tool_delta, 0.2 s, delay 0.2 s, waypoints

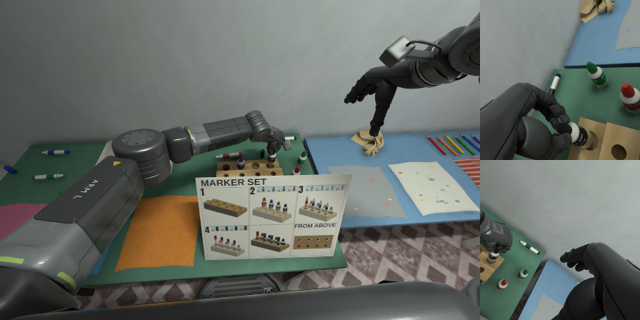R 281 272 349, 0 100 0, -7 0 100, 96, tips 15 -12 123, 21 106 124, 4 106 125, -13 107 122, -28 104 102. L 128 557 480, 2 100 2, -66 2 -75, 11, tips 15 -36 124, 23 -61 125, 6 -61 125, -10 -43 56, -22 -42 50. Base. Head -4 52. Camera 681, 0 79 61, 100 0 0

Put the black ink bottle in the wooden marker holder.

R500500501500500500500 L501502506500500500489t501485495i499509497m499507497r500501500l501500501 B500499500 E503500
